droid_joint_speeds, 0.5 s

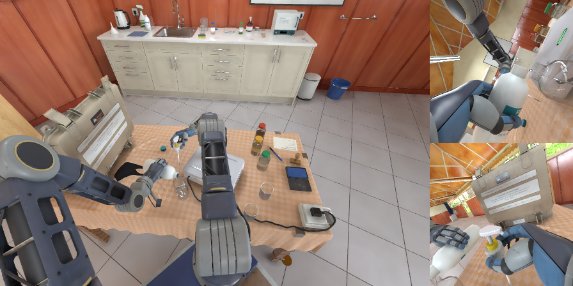R joints 35 81 2 45 56 104 -56, 711 -286 183, -56 77 -32, 81 59 0, 30, tips 13 18 104, 20 61 105, 5 61 105, -9 36 47. L joints 0 54 25 129 -30 -62 -35, 635 -158 170, 51 -37 -78, -29 77 -56, 50, tips 18 -10 104, 16 -73 106, 3 -72 105, -11 -73 102. Torso joints 597. Camera 125 -52 829, 54 -44 -72, -63 -77 0

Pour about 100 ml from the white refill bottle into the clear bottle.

[0.00, 0.00, 0.00, 0.00, 0.00, 0.00, 0.00, 0.81, 0.000, 0.000, 0.000, 0.000, 0.000, 0.000, 0.000, 0.000, 0.000, 0.000, 0.000, 0.000, -0.01, -0.02, -0.01, 0.01, 0.01, -0.01, -0.04, 0.56, 0.000, 0.000, 0.000, 0.000, 0.000, 0.000, 0.000, 0.000, 0.000, 0.000, 0.000, 0.000, 0.000]
